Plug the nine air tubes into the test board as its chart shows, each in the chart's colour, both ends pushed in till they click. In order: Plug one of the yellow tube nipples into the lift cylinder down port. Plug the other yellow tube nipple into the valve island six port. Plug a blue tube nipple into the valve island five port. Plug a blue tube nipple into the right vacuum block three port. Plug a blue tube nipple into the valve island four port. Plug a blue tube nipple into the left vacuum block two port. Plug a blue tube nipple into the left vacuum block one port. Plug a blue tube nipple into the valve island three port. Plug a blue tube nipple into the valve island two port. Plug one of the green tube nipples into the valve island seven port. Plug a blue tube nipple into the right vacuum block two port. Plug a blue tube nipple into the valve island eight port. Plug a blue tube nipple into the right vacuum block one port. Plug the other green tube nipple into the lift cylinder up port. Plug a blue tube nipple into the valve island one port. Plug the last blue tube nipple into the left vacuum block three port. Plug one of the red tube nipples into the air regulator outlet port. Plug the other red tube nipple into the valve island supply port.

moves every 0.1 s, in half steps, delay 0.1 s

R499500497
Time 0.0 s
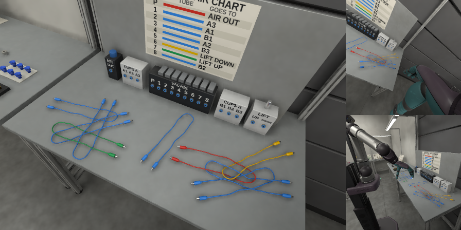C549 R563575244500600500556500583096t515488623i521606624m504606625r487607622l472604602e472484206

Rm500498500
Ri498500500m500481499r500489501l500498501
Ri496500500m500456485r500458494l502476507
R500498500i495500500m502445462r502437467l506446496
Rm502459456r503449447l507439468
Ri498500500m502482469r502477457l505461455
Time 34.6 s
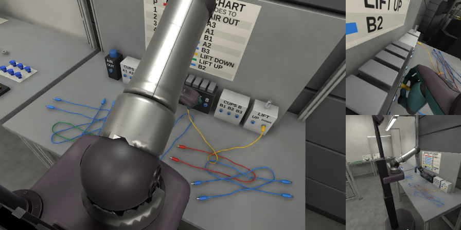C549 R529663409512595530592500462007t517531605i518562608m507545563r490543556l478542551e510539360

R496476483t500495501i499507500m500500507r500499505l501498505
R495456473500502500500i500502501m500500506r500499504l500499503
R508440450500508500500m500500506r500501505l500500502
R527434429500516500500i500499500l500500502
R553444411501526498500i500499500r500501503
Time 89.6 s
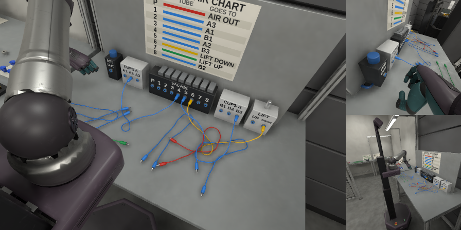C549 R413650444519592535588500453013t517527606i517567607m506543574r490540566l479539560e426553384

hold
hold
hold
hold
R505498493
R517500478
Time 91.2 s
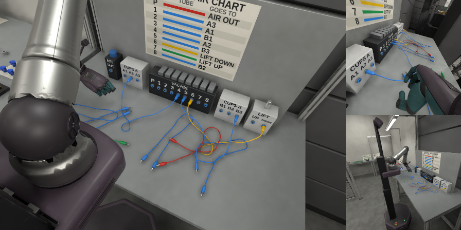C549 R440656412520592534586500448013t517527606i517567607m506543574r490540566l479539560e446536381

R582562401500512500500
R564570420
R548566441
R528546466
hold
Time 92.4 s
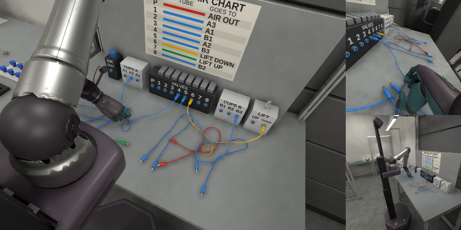C549 R455670395522592532582500443013t517527606i517567607m506543574r490540566l479539560e449542383

R524528515
R524536515e503530510
R518536509e498530510
R511532506
R504520500
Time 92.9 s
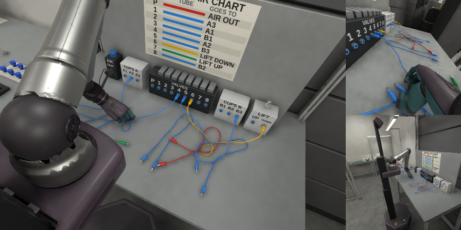C549 R459677397522592532582500443014t517527606i517567607m506543574r490540566l479539560e450547385

hold
hold
R503506499
hold
Rt500500501
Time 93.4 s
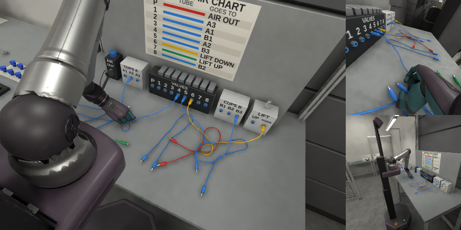C549 R459677397522592533582500443013t517527606i517567607m506543574r490540566l479539560e450548385

Ri500500501
Rt500504501i500496501
R499506502
R495506507t500505500i500495500
Ri501495500
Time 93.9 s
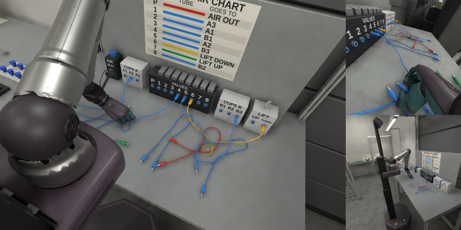C549 R458677398522592533582500443009t517529606i518563608m507543574r490540566l479539560e450548385

Ri500495500
Rt500502501i500495501
Rt500497501i500495500
Rt500499501i500499500
R500506500t501506498i501494497m500500499r500501498l500500499
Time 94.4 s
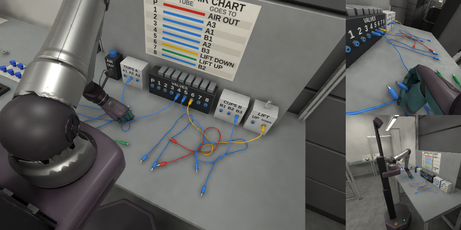C549 R458677398522592532582500443005t517531606i518557608m507543574r490540566l479539560e450548385

R500504500t502513495i502489493m500500497r500500497l500500497
R500498500t502517492i503485491
R502478501t502516493m500500497r500500497
R500454504499500497500i503485491m500500497r500500497l501501498
R494424515493494489500m500500497r500500497l501501498
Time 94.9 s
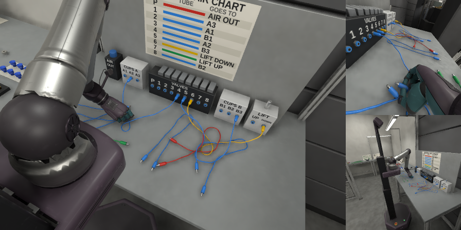C549 R458673399523592532582500443000t516535605i519556607m507543569r490540561l479540556e450546385

R488402527486488480500t503511495i502488494m500500497r500500497l501501498
R477400549481484471500t502507497i501492496m500500497r500500497l500500498
R468410569479482466500t502508496i502491495m500500497l500500498
R456434588481482465500t502510495i502489494m500500497r500501497l500500498
R447456606483482466500t502512494i502488492m500500497l500501498
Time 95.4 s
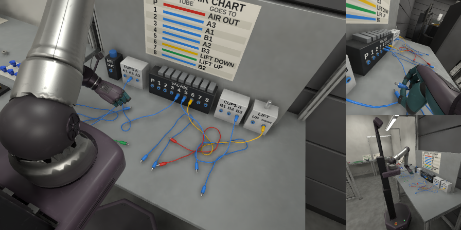C549 R454657409535590525585480452000t517535606i519556608m507543565r490540558l479541553e444540383

R444480616485484471500t502513493i502486491m500501498
R446498621489486477500t503515492i503485490r499501499l500501499
R460524611493492485500t503516491m500501499r499502499
R476544598497494490500i502485490
R495548577
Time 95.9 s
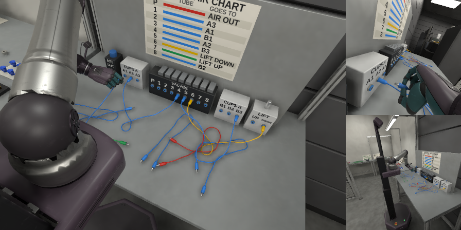C549 R445658431547586521585464461000t516535605i519556608m507545563r490542556l478542551e432556386

R508538559
R510522536
hold
Rt503511494i502488493
Rt503507497i502492496m500501499r500501499l500500499
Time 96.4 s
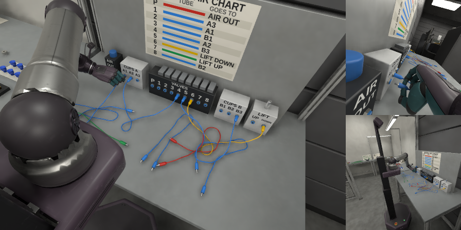C549 R446663439547586521585463462000t516535605i519556608m507545563r490543556l478542551e430565386

Rt503506497i501493496
hold
Rm500500501
hold
hold
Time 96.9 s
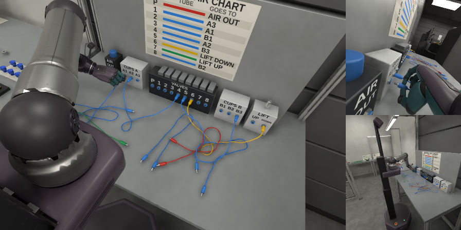C549 R446663439547586522585463462001t517535606i520557608m507546563r490543555l478542550e430565386

R503498499496512500500
R502498501492522504500
R503500503492524504500
R505500504
R506500507
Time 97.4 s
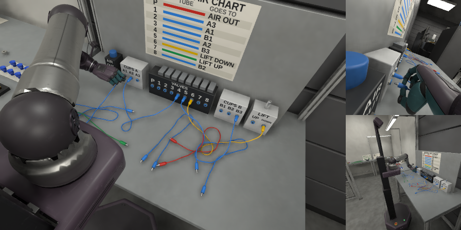C549 R446663440548587513581463454001t517535606i520557608m507546563r490543555l478542550e431570387

R505498508
R507498511
R508498514
R507498515
R508498518
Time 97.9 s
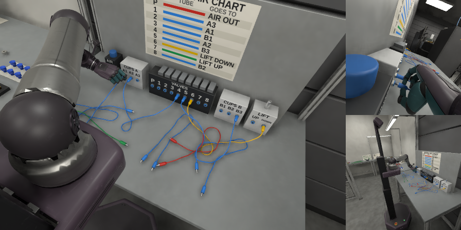C549 R447663442548587513580462454001t517535606i520557608m507546563r490543555l478542550e431572387

R508498518t502507497i500491495r500500501
R509498521t502509496i501490494
R508498518t503511495i502488493
R508498518t504512494i503487492
R507498515t504513494i502485491
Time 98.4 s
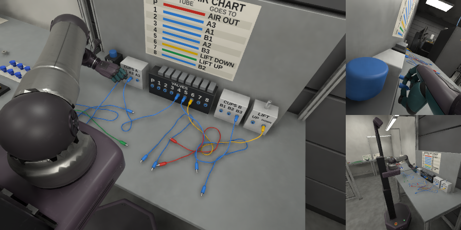C549 R448663444548587513580462454001t516535605i519557608m507546563r490543556l478542550e430575387

R506498513t504515492i503484489
hold
hold
hold
hold
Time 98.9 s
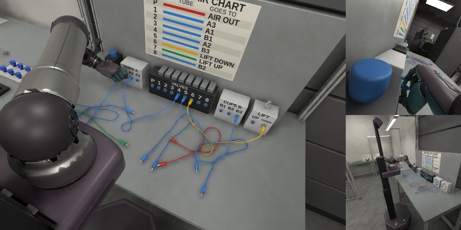C549 R448663445548587513580462454000t516536605i518557608m507546563r490543556l478542550e430576387

hold
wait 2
R502498505t503507497i502491496
R500498500t501500500i500499500
R499498497t500498501i500502500
R500500496t500495501i499503500
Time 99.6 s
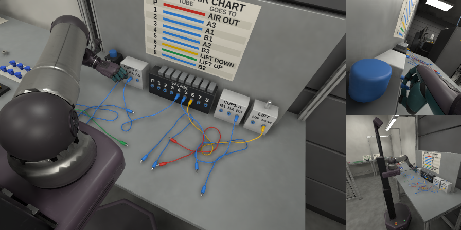C549 R448663445548587513580462454002t516535605i518558609m507546563r490543556l478542550e430575387

R498500493t500491500i499509499m500499503r500499502l500499501
R497496490t501492500i499509499m500499506r500498505l501498505
R488476487t501496500r500499504l501499504
R477458483500496500500i500501500m500500506r500497504l501498504
R475450476501484503500t501501501m500499505r500498504l500499504
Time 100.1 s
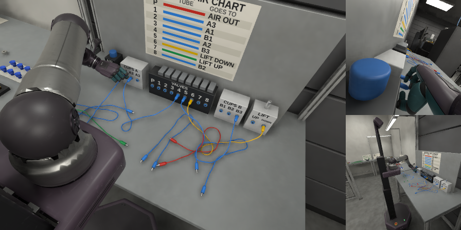C549 R447662444548587513581462454015t516526606i517568608m507544568r490542560l478540554e430572387

R480452469503468503500m500499505l500499504e500396494
R491462460502458505500
R502470456502452505500r500500502l501500502
R509478452502450505500
R514484452502450505500
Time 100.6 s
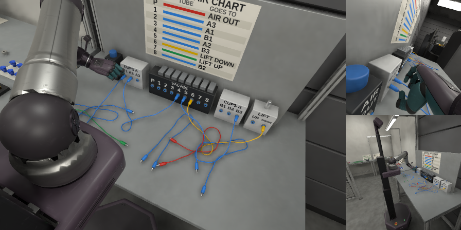C549 R444654438540588526591465476013t517527607i517567608m507543574r490540565l479539559e432551385

R516488453502450507500r500501501
R515492454500450506500
R517494455500450506500
R519496456500450506500
R520498458500450506500
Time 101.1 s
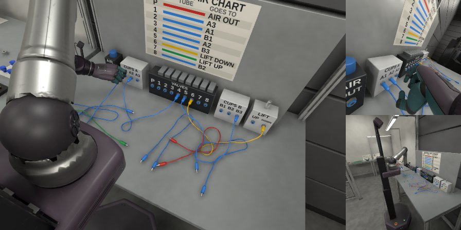C549 R446652431527589538595469505013t517527607i517567608m507543574r490540566l479539560e435537380

R520500458499450508500
R520500458497448507500
R519500460497448507500
R519500460498448506500
R521502461498450506500
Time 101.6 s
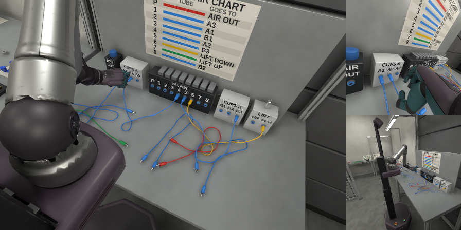C549 R449653423507590543587474541013t517527607i517567608m507543574r490540566l479539560e440529377

R519502460498450506500
R521502461497450507500
R519502460497450507500
R520502463495450507500
R519502462496448505500
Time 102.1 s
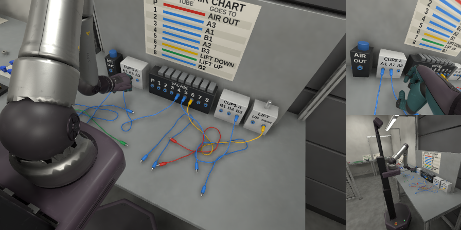C549 R452653417491591541572477565013t517527607i517567608m507543574r490540566l479539560e449527376

R520502463496448505500
R521502461496448505500
R521504461496448505500
R521504461496448505500
R519504460494448504500
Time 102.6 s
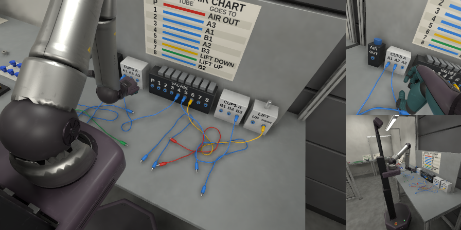C549 R455654410476591533546481587013t517527607i517567608m507543574r490540566l479539560e464526374

R519502460494448504500
R521502461494448504500e562494476
R522502459495450502500e558496477
R523504457493450502500e552498477
R523504457493450502500e549498478
